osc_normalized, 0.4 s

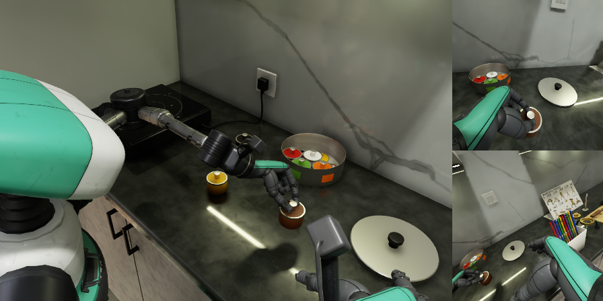R 454 -220 1170, 22 77 -59, 95 -31 -5, 96, tips 15 -12 123, 21 106 124, 4 106 125, -13 107 122, -28 104 102. L 548 92 988, 33 -56 -76, -87 -50 0, 4, tips 15 -33 124, 16 -60 125, 7 -44 71, -10 -40 62, -21 -40 56. Base. Camera 222 -429 1552, 25 78 -58, 95 -30 1

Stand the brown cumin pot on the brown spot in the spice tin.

[0.000, 0.000, 0.000, 0.000, 0.000, 0.000, -1.00, 0.000, 0.000, 0.000, 0.000, 0.000, 0.000, 0.000, 0.000, 0.000, 0.000, 0.000, 0.000, 0.000, 0.000, 0.000, 0.389, 0.331, 0.156, -0.010, -0.003, 0.077, 1.00, 0.002, -0.013, -0.003, 0.001, 0.016, -0.005, 0.000, -0.001, -0.023, 0.001, -0.006, -0.013, -0.004, -0.004, -0.014, 0.000, 0.000, 0.000]
